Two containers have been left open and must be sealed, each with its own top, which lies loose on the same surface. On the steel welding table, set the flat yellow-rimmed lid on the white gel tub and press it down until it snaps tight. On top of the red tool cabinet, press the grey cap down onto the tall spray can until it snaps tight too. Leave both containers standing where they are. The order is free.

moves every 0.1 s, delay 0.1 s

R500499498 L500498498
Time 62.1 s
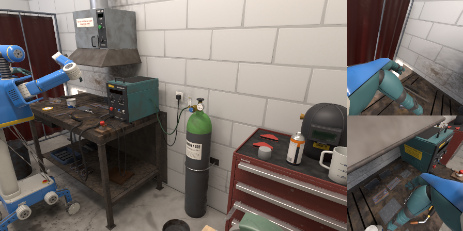C520 R280590725478573565590541485096t515488623i521606624m504606625e317565635 L150590770581547535537505407096t515512623i521394624m504394625e096645705

B498497500
B491491500
B483482500
B474472500
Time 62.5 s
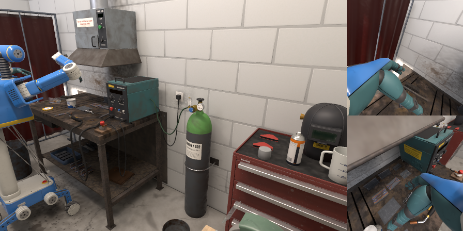C520 R280591724478573564590540485096t515488623i521606624m504606625e317565634 L150591768581548535537504407096t515512623i521394624m504394625e096645704

B467463500
B460457500
B456453500
B453451500
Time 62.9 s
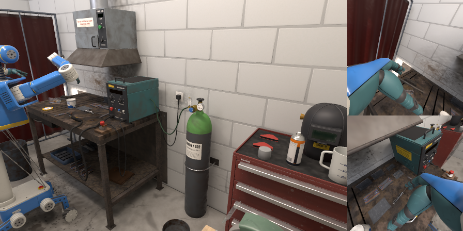C520 R283590702478573565590541485096t515488623i521606624m504606625e320565614 L153589746581548535537505407096t515512623i521394624m504394625e099644686

B453450500
R498498500 B455452500
B458455500
B463461500
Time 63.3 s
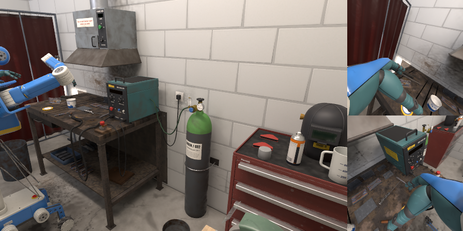C520 R287590677478573565590541485096t515488623i521606624m504606625e324565587 L157589722581547535537505407096t515512623i521394624m504394625e103644658

B469467500
B478476500
B487485500
hold
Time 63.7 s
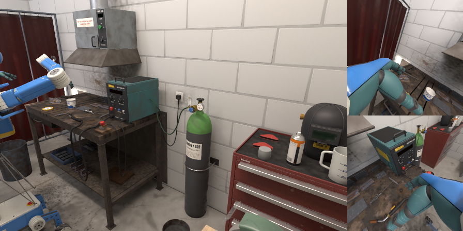C520 R290590656478572565590541485096t515488623i521606624m504606625e326565569 L160589701581547535537505407096t515512623i521394624m504394625e106645639

hold
hold
hold
hold
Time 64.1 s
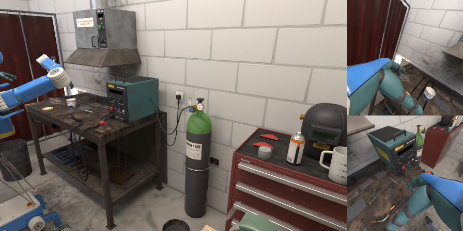C520 R290590658478573565590540485096t515488623i521606624m504606625e327565568 L160590702581548535537504407096t515512623i521394624m504394625e106645637

hold
hold
hold
hold
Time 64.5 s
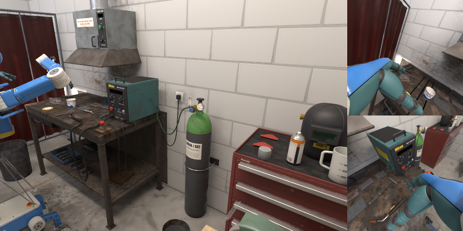C520 R290590657478573565590541485096t515488623i521606624m504606625e327565567 L160589701581547535537505407096t515512623i521394624m504394625e106645637

hold
hold
Lt500502500i500497499m500499500
Lt500509496i500490495m500494497
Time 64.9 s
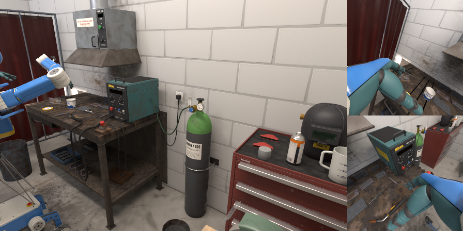C520 R290590657478573565590540485096t515488623i521606624m504606625e327565567 L160590702581547535537505407096t515512623i521394624m504394625e106645637

Lt500516491i500483490m500490493
Lt503520486i500481487m500481487
Lt500516488i500482486m500481486
Lt500510491
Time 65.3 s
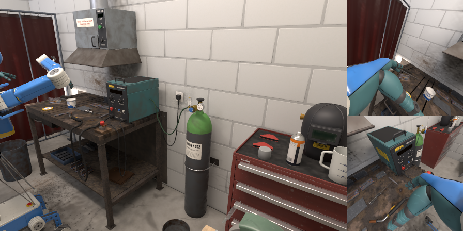C520 R290590657478573565590540485096t515488623i521606624m504606625e327565567 L160590702581548535537505407096t517530613i521378616m504380616e106645637

Lt496504495m500493494
Lt497502498
Lt500499501i500504502m500503502
L499505507500498500500t502491508i500515511m500512510
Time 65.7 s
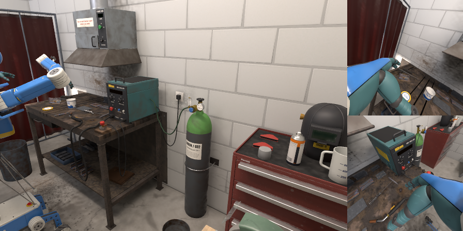C520 R290590657478573565590540485096t515488623i521606624m504606625e327565567 L160590702581547535537505407096t513536607i521370608m504370608e106645637

L498514520500495501500t502488509
L497523533500492501500t501489508i500512509m500512509
L496528540500491501500t500492505m500506504
L498531541500490502500i500504503m500505504
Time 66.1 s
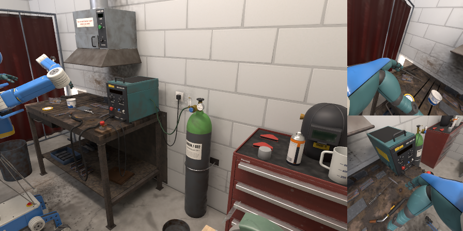C520 R290590657478573565590540485096t515488623i521606624m504606625e327565567 L159596712577548541544505410096t516525616i521385619m504383619e107647636

L502534539500488502500t500496502m500504502
L509536534500487502500t500496502i500502501m500503502
L515539530500486502500i500505501m500504501
L520542524500485502500t500506497i500501500m500501501
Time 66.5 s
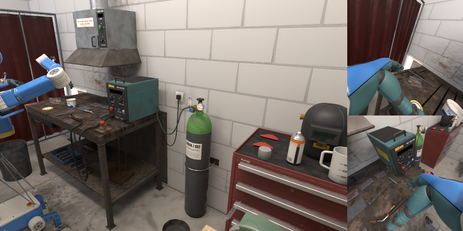C520 R289590657478573565590540485096t515488623i521606624m504606625e327565567 L160611728569551552558506419096t515519619i521388621m504387622e112652636

L523544518499485502500t500501500
L524546512499484502500t500493502i500505502m500503501e527522498
L523547508500484503500t500481506i500512504m500507501e529523496
L521547505500484503500t500479505i500514504m500508501e531523493
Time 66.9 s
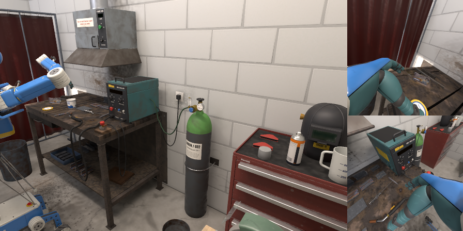C520 R290590657478573565590540485096t515488623i521606624m504606625e327565567 L168630736555553565573506432096t515517620i521392622m504390623e121660636

L518546506500484502500t500504499i500494498m500497499e532522494
L515539506500486502500e529517495
L511533505500489502500e524513497
L506519502500493501500t500506498e515507498
